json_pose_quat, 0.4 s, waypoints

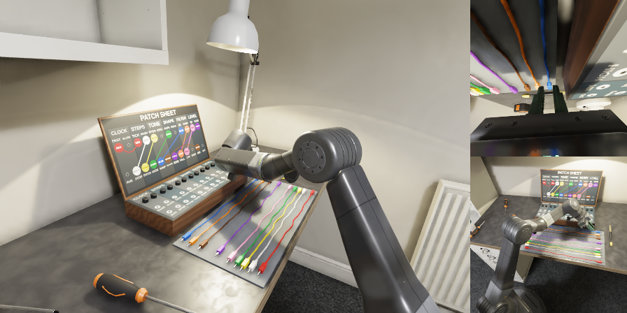R 780 -142 786, 32 -59 -74, 88 47 0, 16. Camera 66 427 1183, 78 -52 -33, -54 -84 5
{"arm": {"position": [0.780, -0.142, 0.786], "rotation": [0.308, 0.482, 0.800, -0.183], "gripper": 0.016}}

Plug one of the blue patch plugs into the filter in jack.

{"arm": {"position": [0.798, -0.174, 0.771], "rotation": [0.307, 0.485, 0.798, -0.185], "gripper": 0.020}}
